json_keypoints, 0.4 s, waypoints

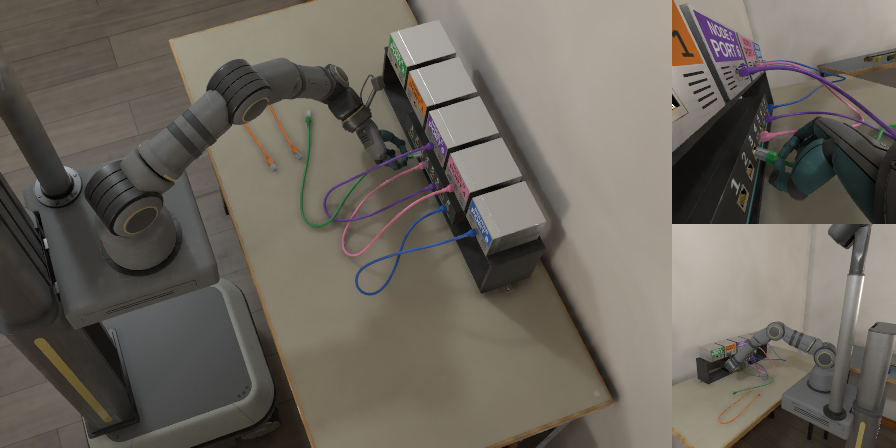R 609 32 847, 77 -29 -56, -38 -93 -4, 0, tips 15 30 92, 15 45 93, 5 39 52. Base. Camera 130 -761 2351, 17 42 -89, 94 -35 2
{"arm": {"points": [515.8, 67.6, 914.3, 612.5, 41.6, 847.4, 605.0, 23.1, 846.7], "thumb": [14.7, 30.4, 91.7], "index": [15.5, 45.3, 93.5], "middle": [5.4, 38.5, 52.0]}, "base": [0.0, 0.0, 0.000]}

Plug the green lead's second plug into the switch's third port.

{"arm": {"points": [516.2, 66.8, 910.5, 613.0, 41.2, 843.6, 605.6, 22.7, 842.9], "thumb": [17.1, 47.4, 81.5], "index": [19.5, 28.0, 80.7], "middle": [5.4, 38.6, 52.1]}, "base": [0.0, -0.4, 0.000]}
